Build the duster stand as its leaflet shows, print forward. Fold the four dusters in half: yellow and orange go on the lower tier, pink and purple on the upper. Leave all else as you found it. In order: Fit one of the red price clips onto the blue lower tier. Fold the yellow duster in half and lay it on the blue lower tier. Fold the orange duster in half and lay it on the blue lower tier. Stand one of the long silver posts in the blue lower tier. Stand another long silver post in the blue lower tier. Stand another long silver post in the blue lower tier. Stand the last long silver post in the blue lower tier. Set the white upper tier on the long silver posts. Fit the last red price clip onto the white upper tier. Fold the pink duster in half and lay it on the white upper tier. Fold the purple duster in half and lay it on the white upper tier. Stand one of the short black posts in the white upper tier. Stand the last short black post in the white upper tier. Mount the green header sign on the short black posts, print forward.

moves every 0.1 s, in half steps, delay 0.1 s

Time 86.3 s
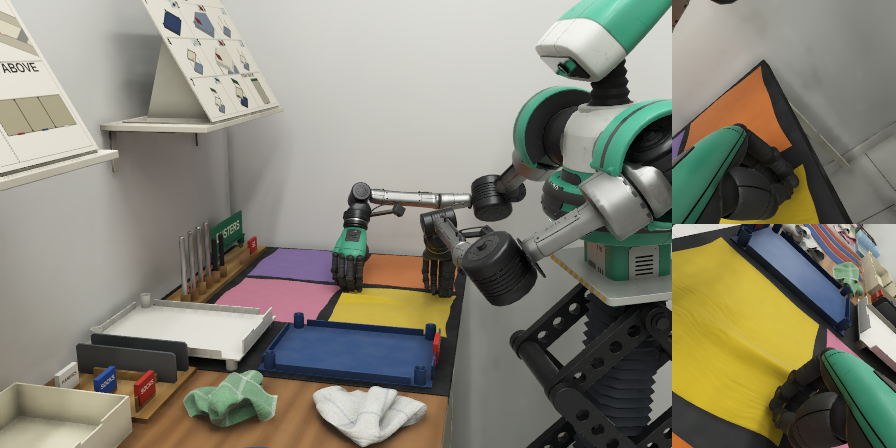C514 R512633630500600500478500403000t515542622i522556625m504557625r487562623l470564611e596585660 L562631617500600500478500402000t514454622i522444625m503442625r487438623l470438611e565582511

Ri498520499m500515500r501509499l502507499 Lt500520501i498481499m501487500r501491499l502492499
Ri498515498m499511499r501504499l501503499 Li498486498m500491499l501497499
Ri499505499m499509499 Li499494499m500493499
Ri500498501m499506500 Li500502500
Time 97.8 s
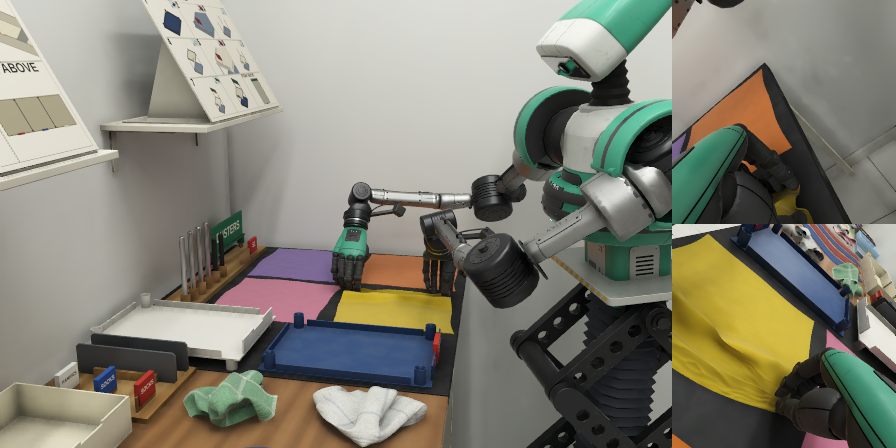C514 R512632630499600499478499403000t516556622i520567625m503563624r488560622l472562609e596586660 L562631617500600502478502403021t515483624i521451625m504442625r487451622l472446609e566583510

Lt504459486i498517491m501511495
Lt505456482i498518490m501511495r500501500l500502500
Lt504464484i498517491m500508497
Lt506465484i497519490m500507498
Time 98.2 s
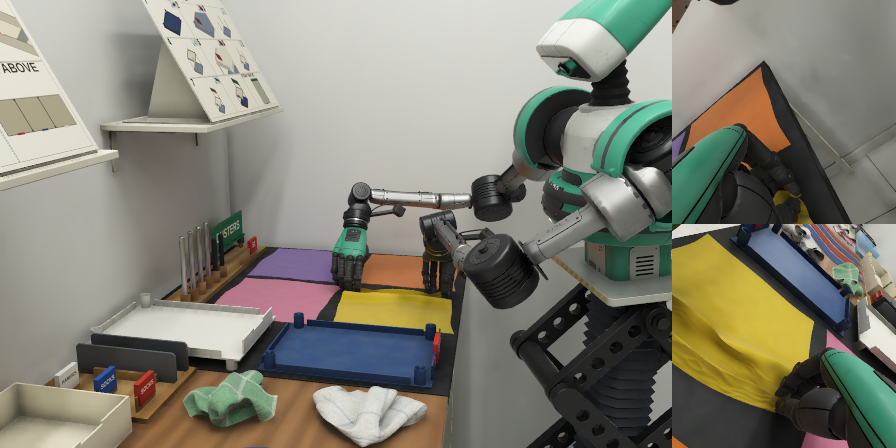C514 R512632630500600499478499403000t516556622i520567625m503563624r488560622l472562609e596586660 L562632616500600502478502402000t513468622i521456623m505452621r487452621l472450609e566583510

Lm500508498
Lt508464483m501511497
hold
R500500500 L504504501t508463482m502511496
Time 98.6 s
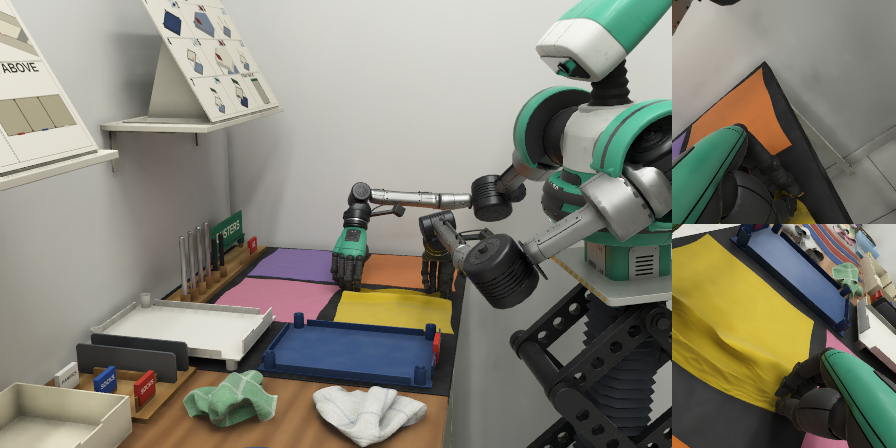C514 R512632630500600499478499403000t516556622i520567625m503563624r488560622l472562609e596586660 L561632617500600502478502403000t512466622i521457623m504453623r487453621l472451609e566583510

R500494500 L504498499
R500486500 L502490499t508463481m501512495
R500478500i500475491 L501480498t508463481
R499470498 L499468498e481474495
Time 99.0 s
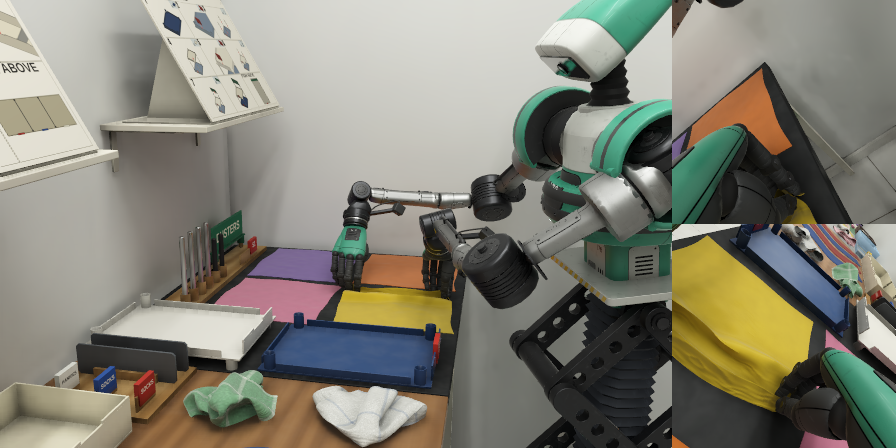C514 R512631630500600500478500403000t516556621i520567626m503563624r488560622l472562609e596585660 L562631617501600502478502403000t512464622i521456624m503453625r487453621l472451609e565583510

R500462494 L497460495m501512493e473464493
R496458491 L496458491e478468490
R495460486 L495458486498500499500e482474489
R494460482 L494458482e477466486
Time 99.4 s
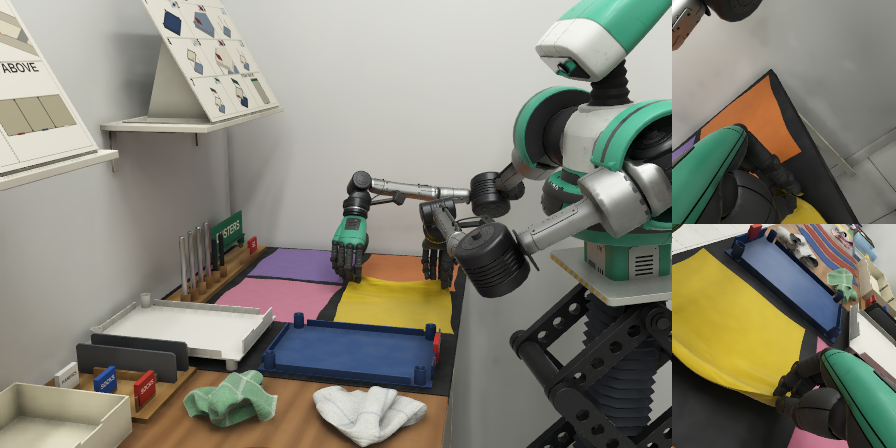C514 R511624629500600500478500403000t516557621i523567626m503563624r488560622l472562609e595584661 L561624616500600502478502403000t512464622i521455624m503453626r487453621l472451609e561577508

R494464478 L491460479498500499500t508463481e476462481
R490464475 L492464477498500499500
R492472475 L492468477
R494478478 L493476480498500499500
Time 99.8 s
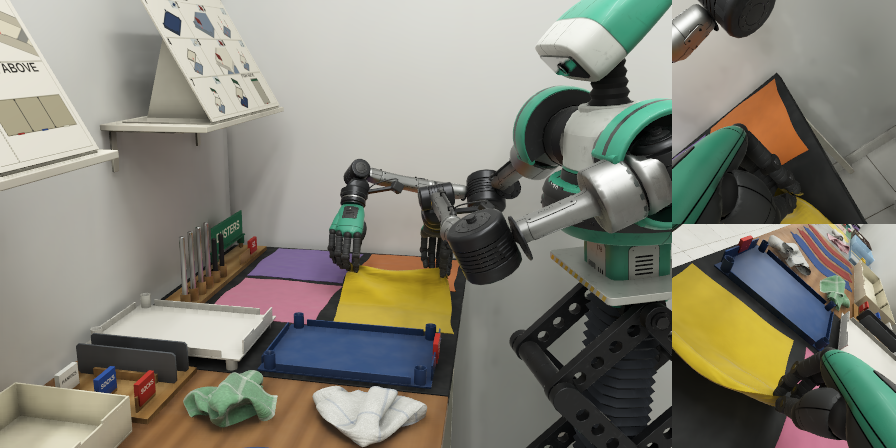C514 R510616625500600500478499402000t516557621i523567626m503563624r488560622l472562609e592582661 L560615612500600501478501403000t512463623i521455624m503453626r487453621l472451609e557571505

R494484482 L494484484t508464480
R497490489 L497490489
R499496496
L501498498
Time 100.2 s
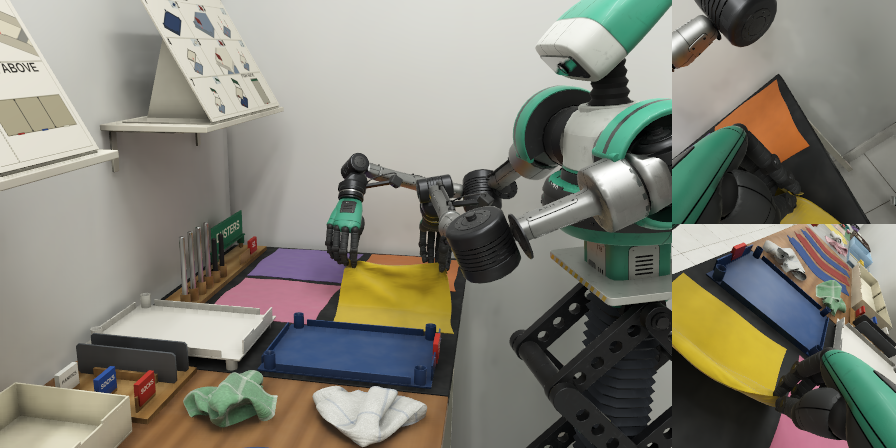C514 R509613621500600499478499402000t516557621i523567626m503563624r488560622l472562609e590582660 L559612608501600500478500402000t512463623i521454624m503453626r487453621l472451609e556569502

hold
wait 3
R499500498
hold
L500500500499500502500
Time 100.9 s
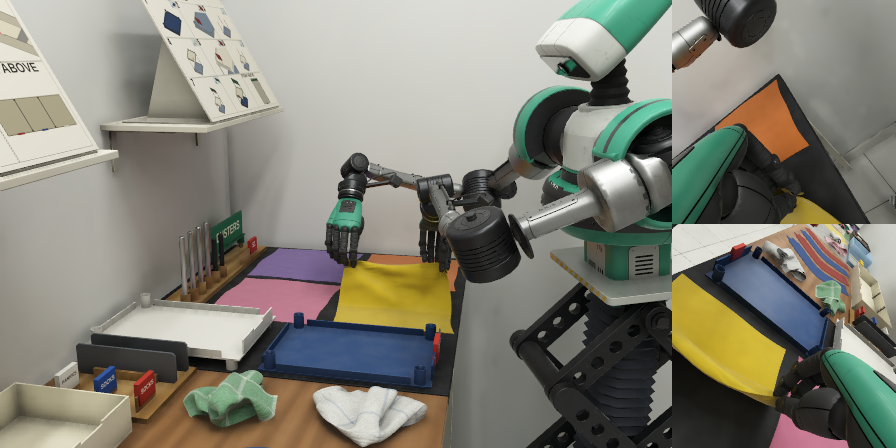C514 R508613621500600499478499402000t516557621i523567626m503563624r488560622l472562609e590582660 L559611608501600500478500402000t512463623i521454624m503453626r487453621l472451609e556569501

hold
hold
R501496498 L501494498
R499490496 L499490496
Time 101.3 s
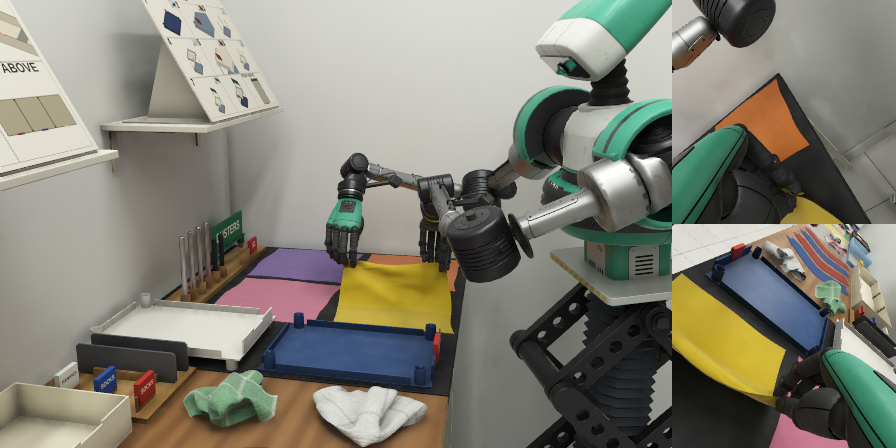C514 R508613621500600499478499402000t516557621i523567626m503563624r488560622l472562609e590582659 L559611608500600500478500402000t512463623i521454624m503453626r487453621l472451609e556569501

R498484493 L498484493
R498480491 L499480489
R499476487 L497474487
R498470485 L496470484
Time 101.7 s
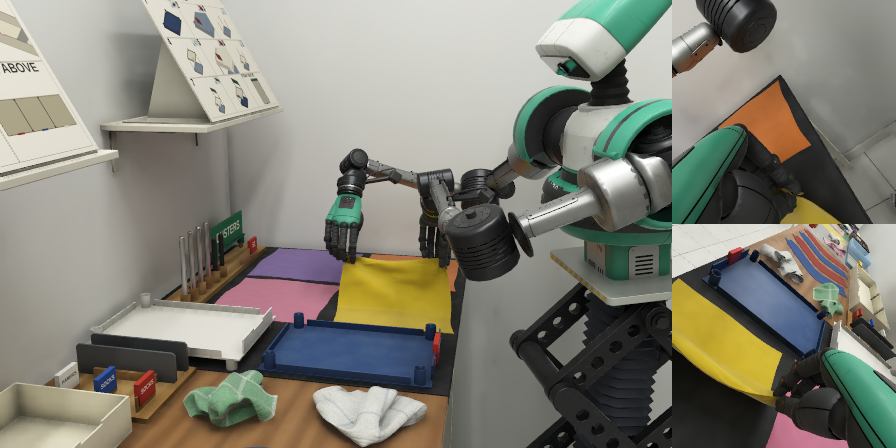C514 R508610619500600499478499402000t516557621i523567626m503563624r488560622l472562609e589582659 L558608606500600500478500402000t512463623i521454624m503453626r487453621l472451609e556568500

R494464482 L494466482
R493462480 L495462480
R494460478 L495460478
R496460476 L494460476
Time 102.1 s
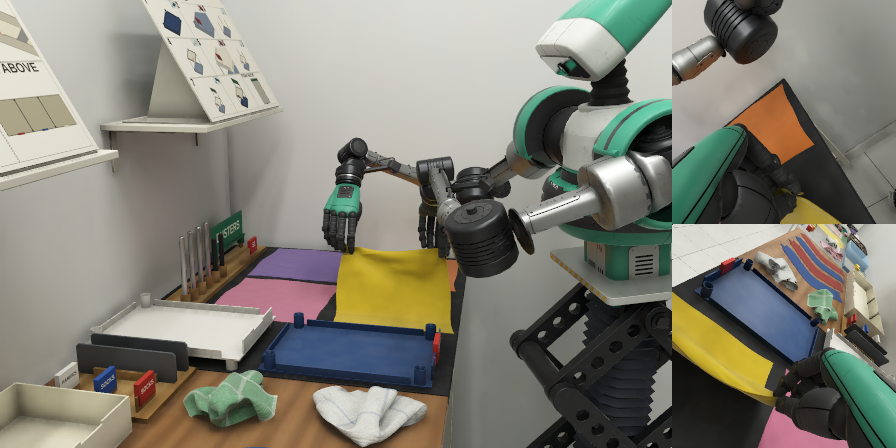C514 R507602616500600499478499402000t516557621i523567626m503563624r488560622l472562609e585581658 L557601602500600500478500402000t512463623i521454624m503453626r487453621l472451609e554566497

R496460476 L494460476
R494460476 L494460478
R492462475 L494462478
R492464475 L492462475
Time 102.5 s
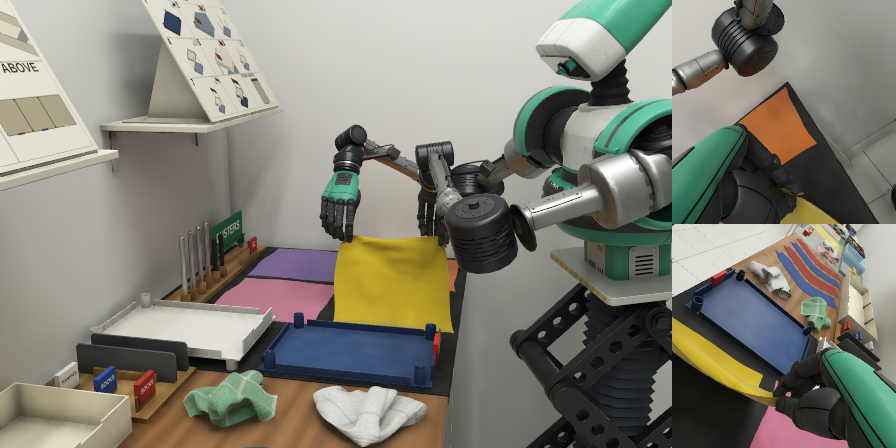C514 R506594610500600499478499402000t516557621i523567626m503563624r488560622l472562609e581579657 L556593598500600500478500402000t512463623i521454624m503453626r487453621l472451609e553562493

R494464476 L492464475
R492462475 L492462475
R492462475 L492464475e495478480
R492464475 L492464475
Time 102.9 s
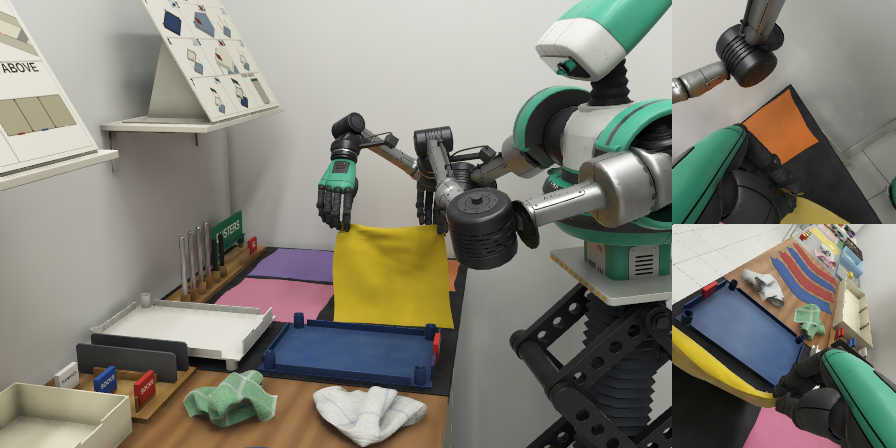C514 R504587605500600499478499402000t516557621i523567626m503563624r488560622l472562609e576577654 L554585592500600500478500402000t512463623i521454624m503453626r487453621l472451609e553560489

R490462475 L492462475
R488460476 L488460474
R486458476 L486458476
R484458475 L484458475
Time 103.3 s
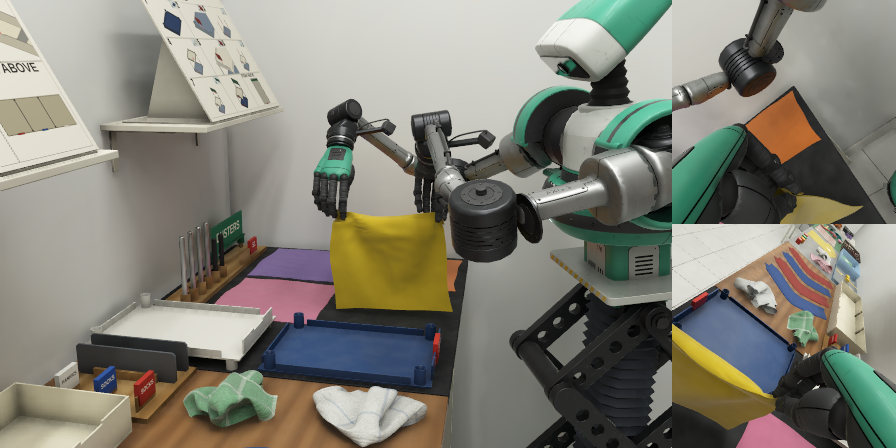C514 R502579600500600499478499402000t516557621i523567626m503563624r488560622l472562609e570574651 L552577587500600500478500402000t512463623i521454624m503453626r487453621l472451609e552556485

R482460474 L482460474
R482464474 L482464473
R481474472501500502500 L481474472
R481482470 L481482470
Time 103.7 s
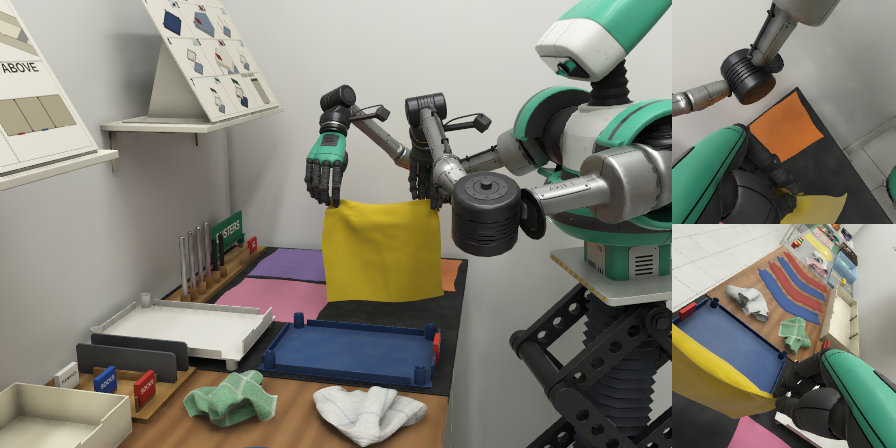C514 R498571595500600499478499402000t516557621i523567626m503563624r488560622l472562609e563570646 L549569582500600500478500402000t512463623i521454624m503453626r487453621l472451609e552552482

R482490468 L482490468
R484496467 L482496466
R483498464 L483500464
R483500462 L483500464
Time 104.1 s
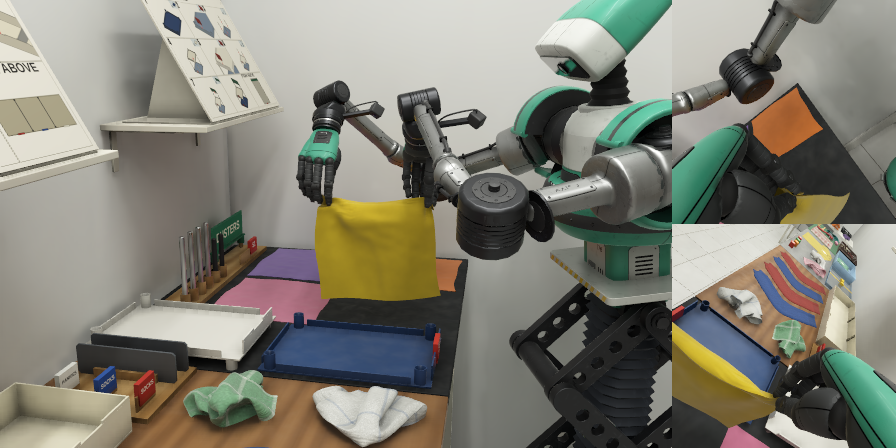C514 R494570588500600500478500402000t516557621i523567626m503563624r488560622l472562609e559568641 L545568575500600500478500402000t512463623i521454624m503453626r487453621l472451609e553552478

R482498460 L483500462
R482500460 L484500460
R482498458 L483500456
R485500457 L483498456
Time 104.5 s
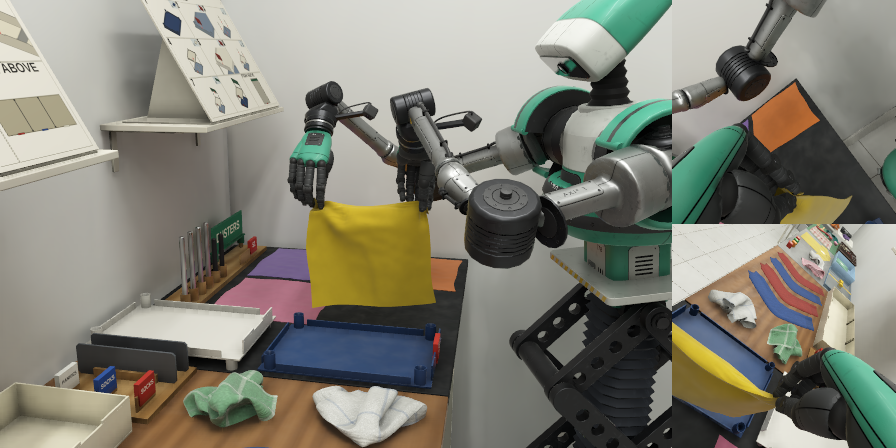C514 R490569580500600500478500402000t516557621i523567626m503563624r488560622l472562609e555566636 L541568567500600500478500402000t512463623i521454624m503453626r487453621l472451609e555553472

R484498460 L484500460
R485498465 L485500465
R487500470 L487500470
R490500475 L490498475e508494479
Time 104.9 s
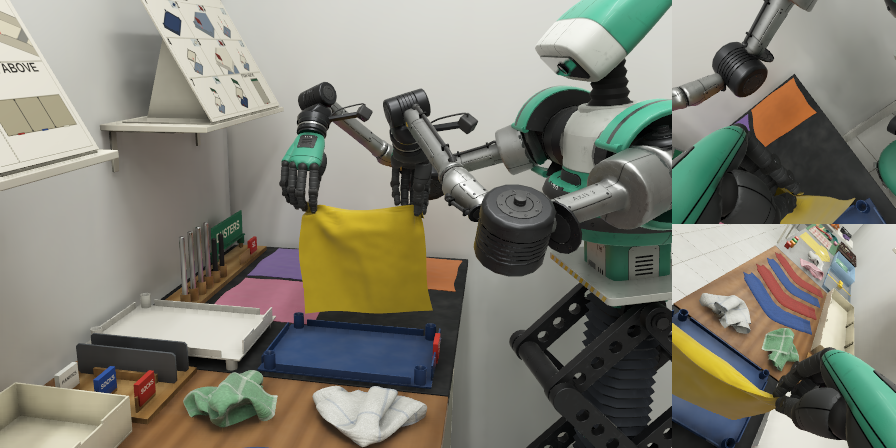C514 R487569572500600500478500402000t516557621i523567626m503563624r488560622l472562609e552564630 L538568559500600500478500402000t512463623i521454624m503453626r487453621l472451609e558554466

R495498480 L493500480
R495498486 L495500486
R498498493 L498498493
hold
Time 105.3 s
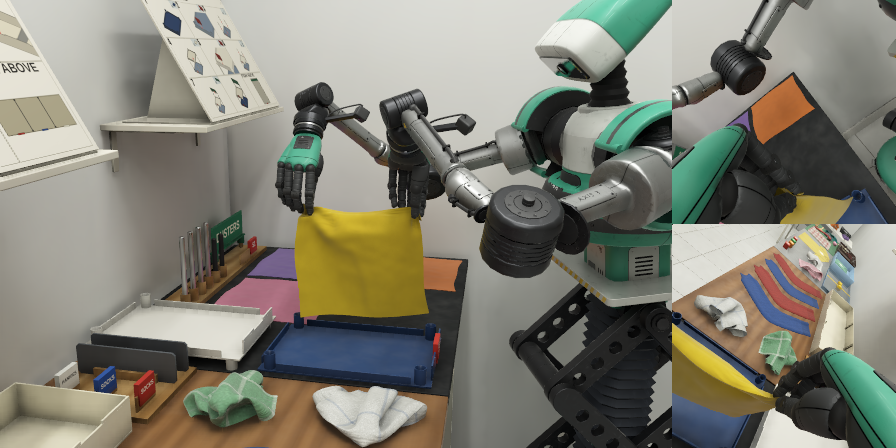C514 R486569568500600500478500402000t516557621i523567626m503563624r488560622l472562609e550563627 L537568555500600500478500402000t512463623i521454624m503453626r487453621l472451609e559553463

hold
hold
L500500500
hold
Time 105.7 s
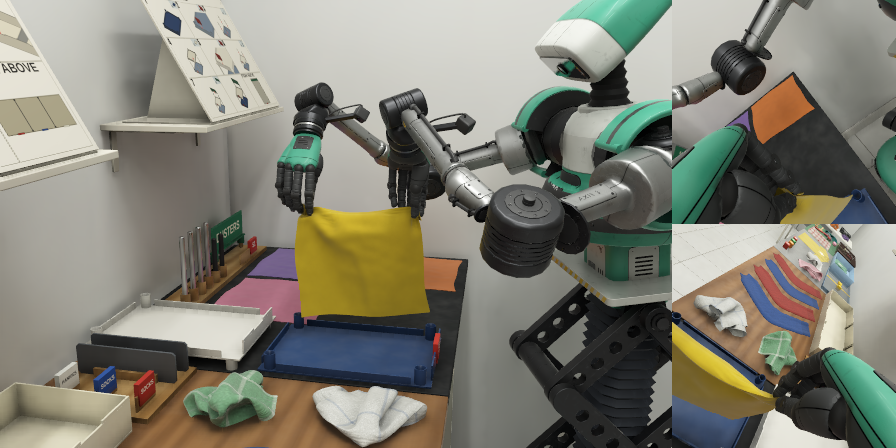C514 R486569568499600500478499402000t516557621i523567626m503563624r488560622l472562609e550563627 L537568555500600500478500402000t512463623i521454624m503453626r487453621l472451609e559553463

hold
hold
hold
hold
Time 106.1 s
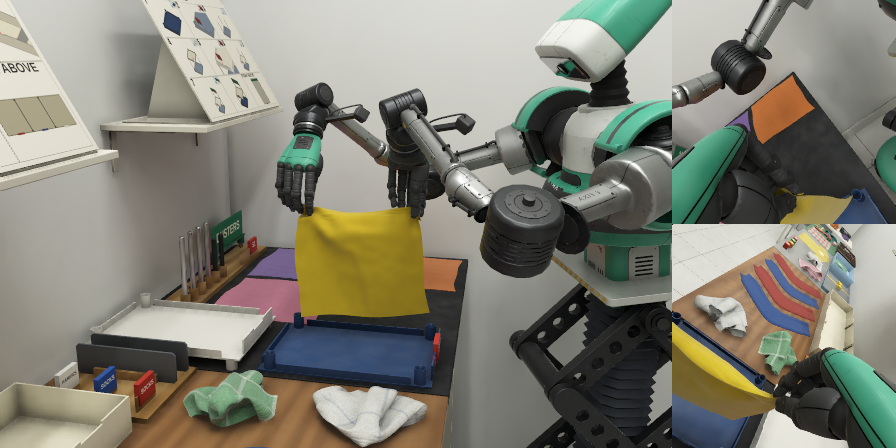C514 R486569568499600500478499402000t516557621i523567626m503563624r488560622l472562609e550563627 L536568555500600500478500402000t512463623i521454624m503453626r487453621l472451609e559553463

hold
hold
hold
hold
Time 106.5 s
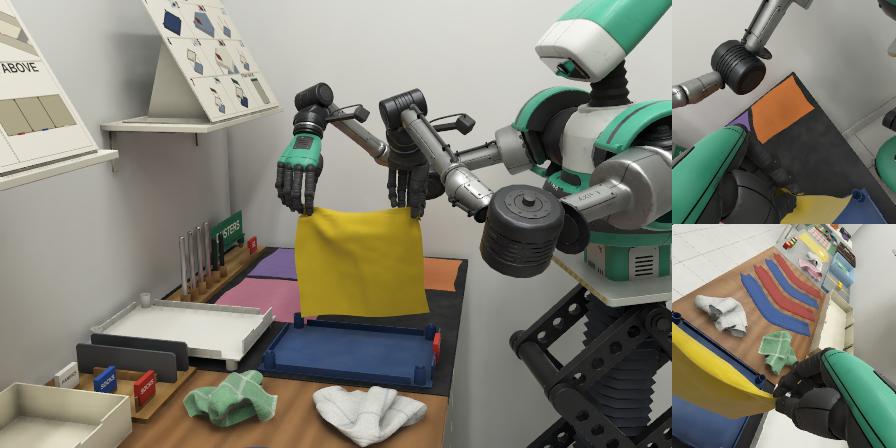C514 R486569568499600500478499402000t516557621i523567626m503563624r488560622l472562609e550563627 L536568555500600500478500402000t512463623i521454624m503453626r487453621l472451609e559553463

hold
hold
R500504500 L500504500
R498510499 L499510502
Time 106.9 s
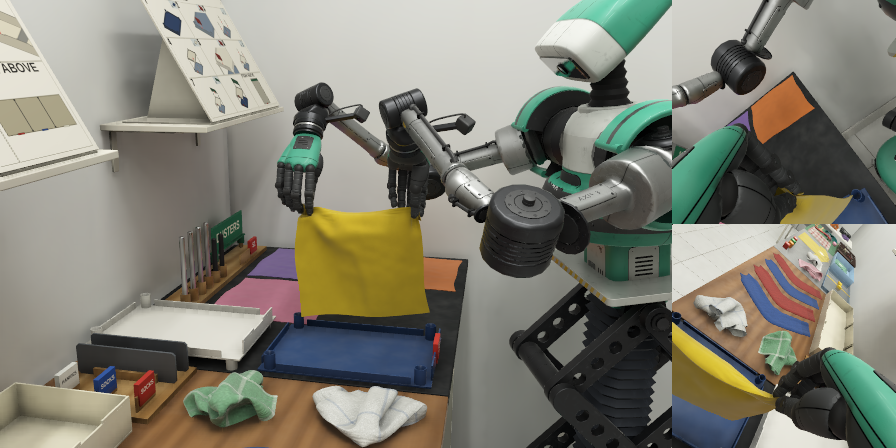C514 R486569568499600500478499402000t516557621i523567626m503563624r488560622l472562609e550563627 L536568555500600500478500402000t512463623i521454624m503453626r487453621l472451609e559553463

R498518501 L499518502
R495522503 L497522503
R495528505 L495528503
R495532503 L495532503
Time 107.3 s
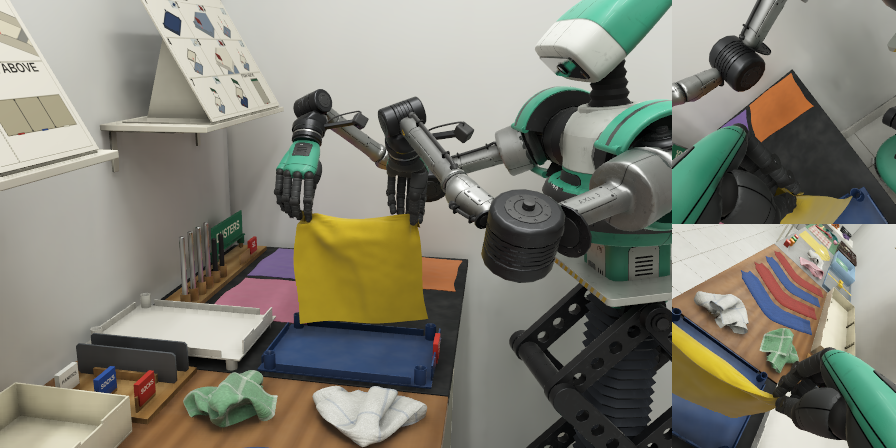C514 R485573568499600500478500402000t516557621i523567626m503563624r488560622l472562609e551565627 L536572555500600500478500402000t512463623i521454624m503453626r487453621l472451609e560555463

R496534501 L498536501
R496534499 L498536499
R494534490 L498534491
R495532480 L495532480
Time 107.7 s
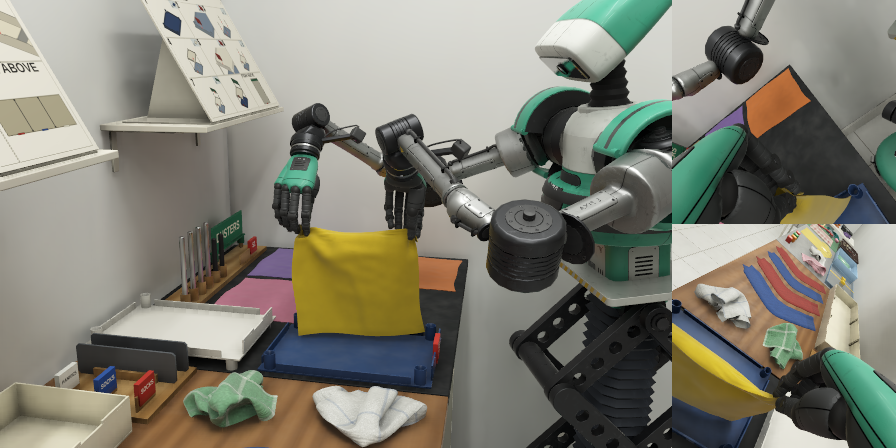C514 R484581569500600500478500402000t516557621i523567626m503563624r488560622l472562609e552568627 L535579555500600500478500402000t512463623i521454624m503453626r487453621l472451609e561558462

R494528467 L492528469
R492528461 L492526461
R492526461 L492526461
R491528464 L493528465
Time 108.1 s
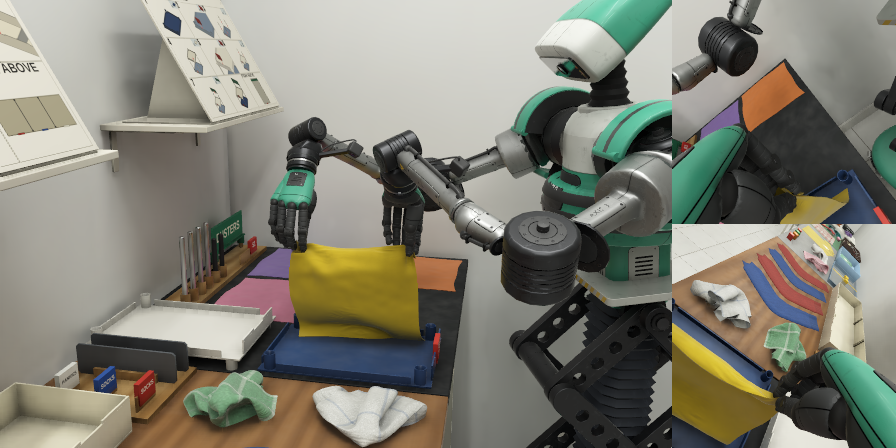C514 R483587562500600500478500402000t516557621i523567626m503563624r488560622l472562609e552570624 L534585549500600500478500402000t512463623i521454624m503453626r487453621l472451609e565561458

R492528469 L492530467
R492530469 L492530467
R494530469 L492530469
R494530467 L494530469
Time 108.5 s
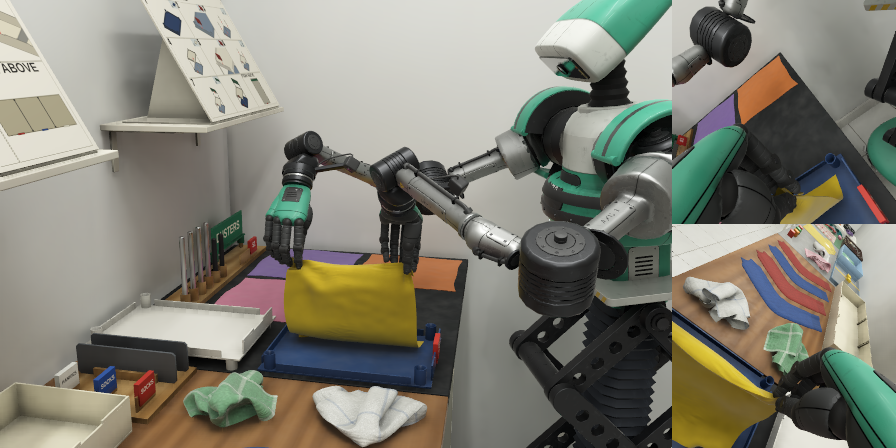C514 R481593555500600500478500402000t516557621i523567626m503563624r488560622l472562609e552570619 L532591542500600500478500402000t512463623i521454624m503453626r487453621l472451609e569563453

R492528467 L494530467
R492528469 L492528467e520500480
R492526467 L492528467e517498482
R492526467 L492528467
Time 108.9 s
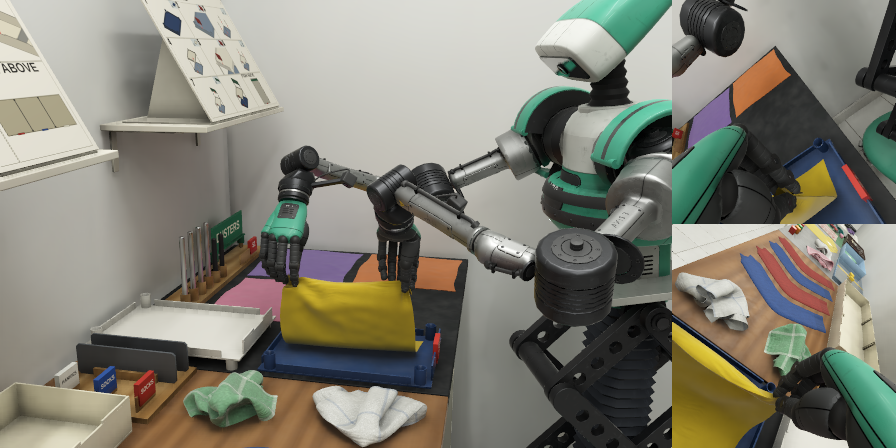C514 R479599548500600500478500402000t516557621i523567626m503563624r488560622l472562609e551571614 L530598535500600500478500402000t512463623i521454624m503453626r487453621l472451609e573565449

R493526465 L494528467
R493524465 L493524465
R493524465 L491524464
R493524465 L491524464
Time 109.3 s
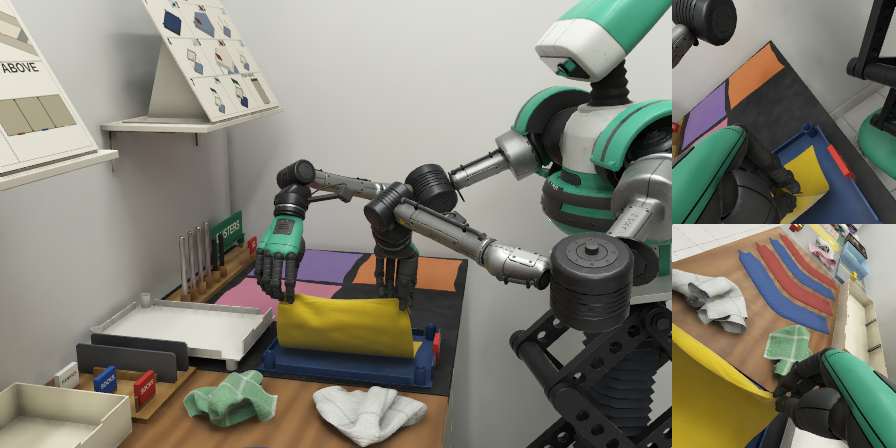C514 R478605541500600500478500402000t516557621i523567626m503563624r488560622l472562609e551570608 L529603528500600500478500402000t512463623i521454624m503453626r487453621l472451609e577565446

R492522469 L494522467
R493518471 L495518472
R494514476 L496514476
R495510480 L495512480
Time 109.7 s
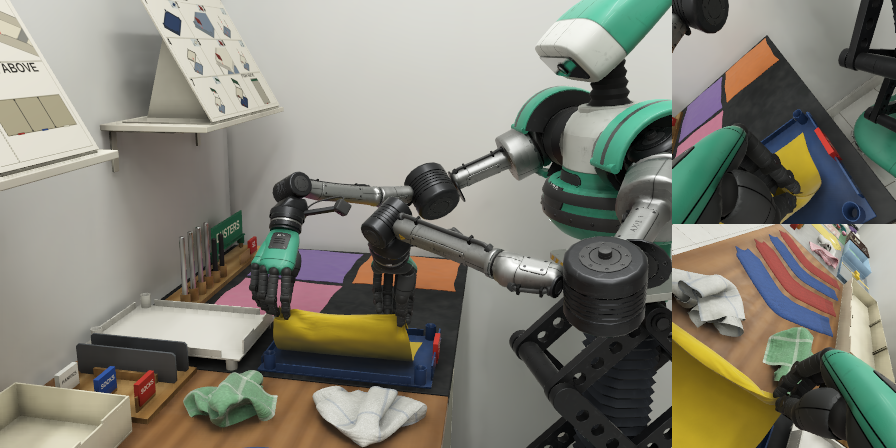C514 R476609535500600500478500402000t516557621i523567626m503563624r488560622l472562609e550569601 L528608521500600500478500403000t512463623i521454624m503453626r487453621l472451609e580566443

R495508486 L496510484
R497504489 L498506491
R499502496 L499502496
R501500498
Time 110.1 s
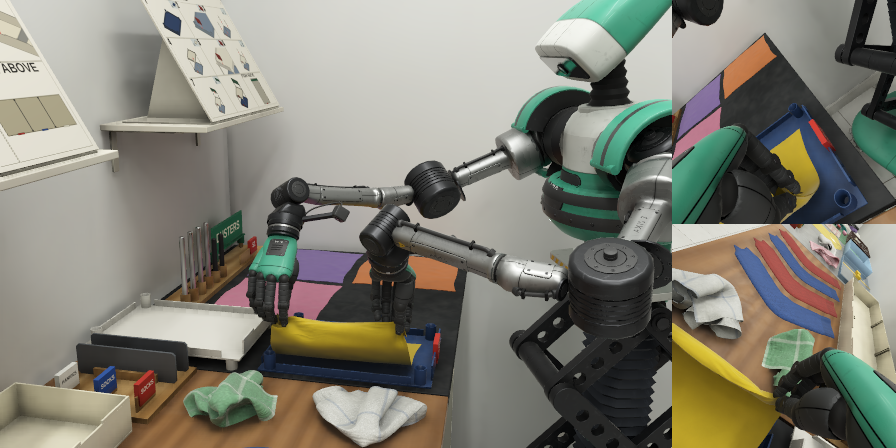C514 R476611532500600500478500402000t516557621i523567626m503563624r488560622l472562609e550567597 L527610519500600500478500403000t512463623i521454624m503453626r487453621l472451609e581566443

hold
hold
R501500504 L501500502
R502500509 L502500507
R505500514 L505502512
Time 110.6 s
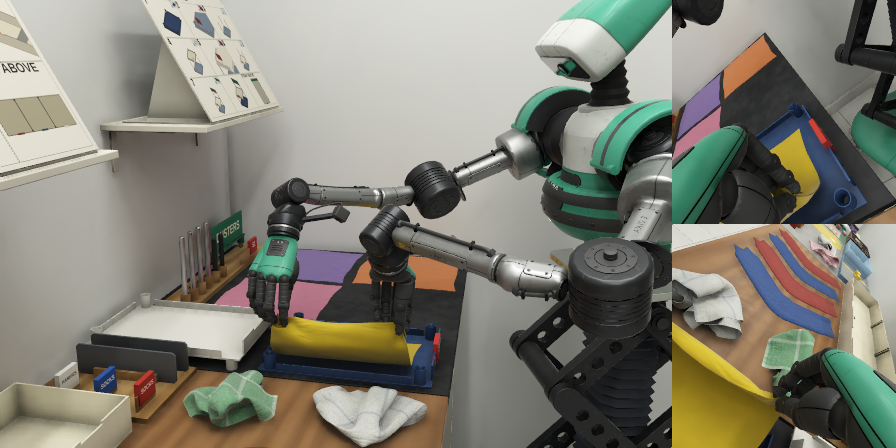C514 R476611532500600500478500402000t516557621i523567626m503563624r488560622l472562609e550567598 L527610519500600500478500403000t512463623i521454624m503453626r487453621l472451609e581566443

R506502518 L506504516
R506504522 L507504520
R508506525 L506506522
R509506529 L508508525
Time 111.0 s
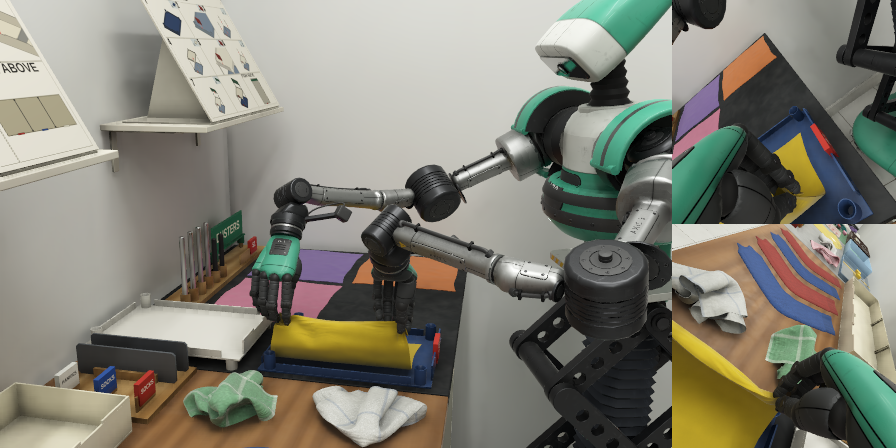C514 R477612536499600500478500402000t516557621i523567626m503563624r488560622l472562609e551570601 L528610522500600499478499403000t512463623i521454624m503453626r487453621l472451609e581567444

R510508532 L509510529
R510510534 L510510532
R510512534 L509512529
R510514532 L509514529
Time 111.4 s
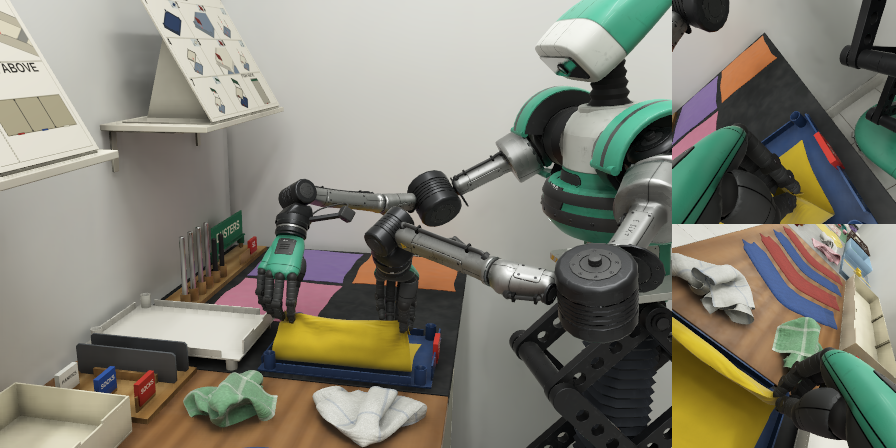C514 R479614543499600500478500402000t516557621i523567626m503563624r488560622l472562609e553574607 L530613528500600499478499403000t512463623i521454624m503453626r487453621l472451609e579569446

R510516532 L507518527
R508518531 L509518527
R509520529 L507520527e493506511
R507522529 L508522525
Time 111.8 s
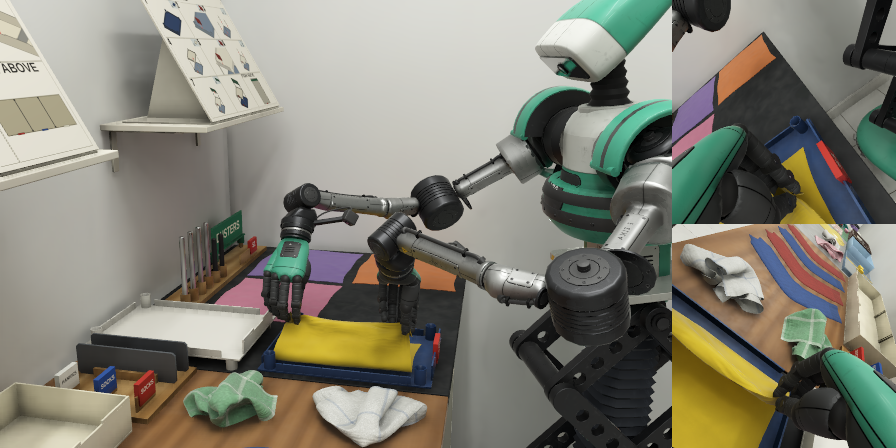C514 R480617549499600500478500402000t516557621i523567626m503563624r488560622l472562609e555578612 L531616534500600499478499403000t512463623i521454624m503453626r487453621l472451609e578571449

R506522524 L507522520
R505522522 L506522518
R504522518 L505520514
R503520513 L503518511
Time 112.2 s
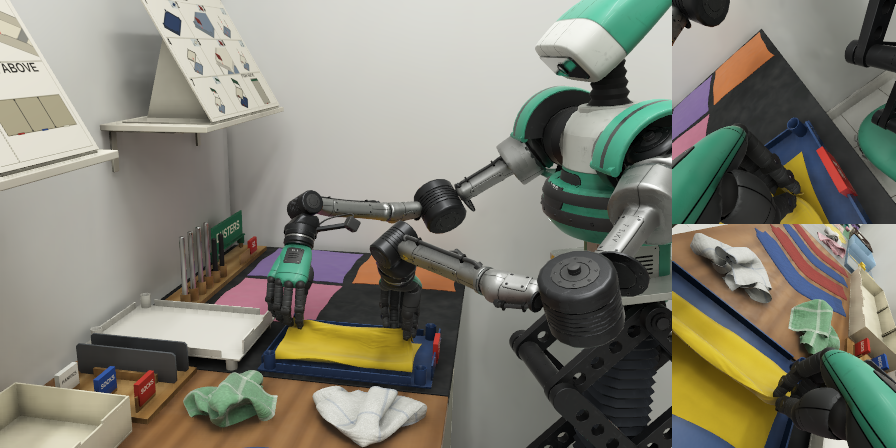C514 R481622554499600500478500402000t516557621i523567626m503563624r488560622l472562609e557580616 L532621538500600499478499403000t512463623i521454624m503453626r487453621l472451609e576573451

R504516509 L502516509
R502512507 L500512506
R501510504 L501508504
hold
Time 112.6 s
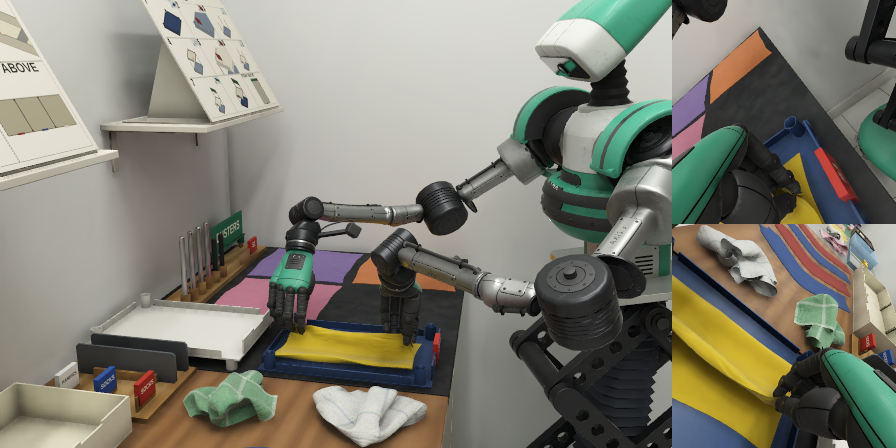C514 R482625556499600500478500402000t516557621i523567626m503563624r488560622l472562609e558582617 L532624540500600500478500403000t512463623i521454624m503453626r487453621l472451609e576574453

hold
hold
R501500502 L502500501
R501502504 L501502502
R502504507 L503504505
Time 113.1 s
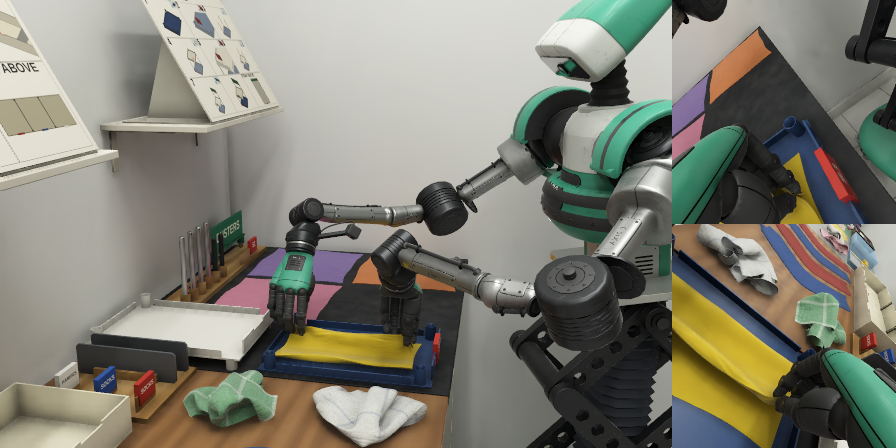C514 R482626556499600500478500402000t516557621i523567626m503563624r488560622l472562609e559582617 L532625540500600500478500403000t512463623i521454624m503453626r487453621l472451609e576574453

L503504505
R501502502 L501502504
hold
hold
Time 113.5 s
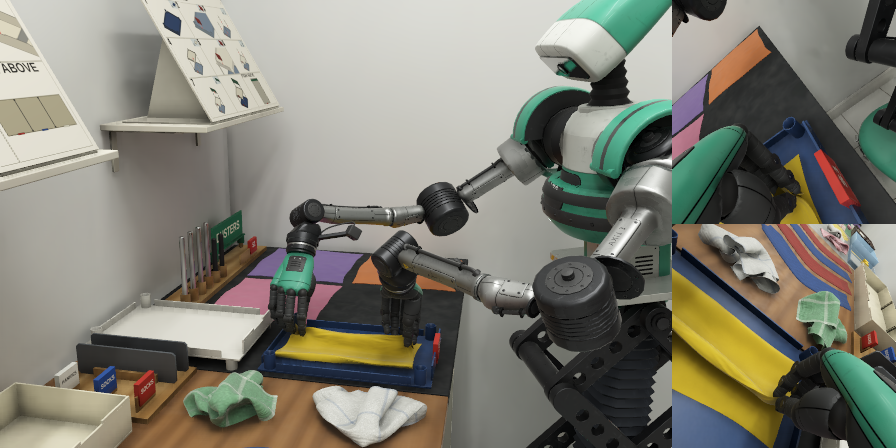C514 R482627557499600500478500402000t516557621i523567626m503563624r488560622l472562609e559582618 L533625541500600500478500403000t512463623i521454624m503453626r487453621l472451609e576575453

hold
R500498500t504526483i498478492m501493497r500501500l500501500 Lt507468484i497517491m502509494r500498501l500498500
Rt501503496i498489496m501499499r500506500l500506500 Lt505486494i499497500m501495498r499488502l498492501
Rt499476503i498501499m501507501r500510500l500510500 Lt503508501i500483502m501483500r498477502l499481501
Rt500471503i498506500m501510501r500510500l501510500 Lt503518502i500475501m501477500r499478500l500480500
Rt500464502i499509501m500509501r500508500l500508500 Lt503523503i499477499m501480500r501486499
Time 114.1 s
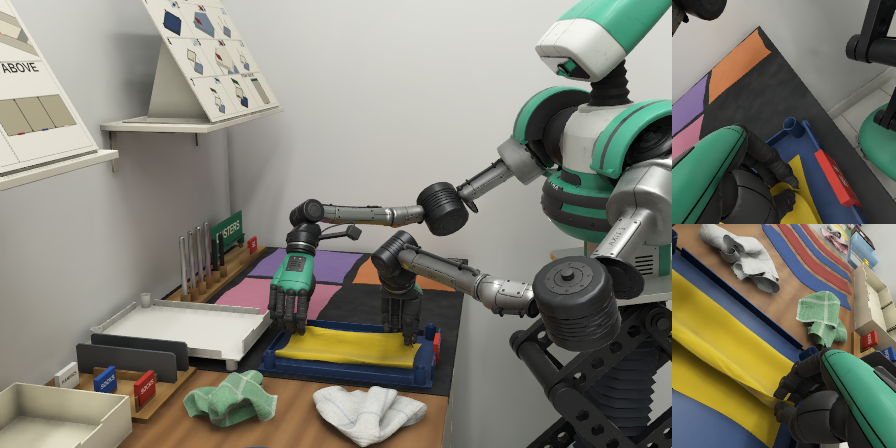C514 R482627557499600500478500402006t516545622i521566624m504567624r488568622l472570609e559582618 L533625541500600500478500403005t514463622i521444626m503442625r486437623l471438610e576575453

Rt499479501i500506501 Lt501513501i500487499r502494499l501492499
Rt499491500m500501500 Lt500504500i500496500m500497500l501495499
Lt500499500
Rt500501500i500499500 Ll500498500
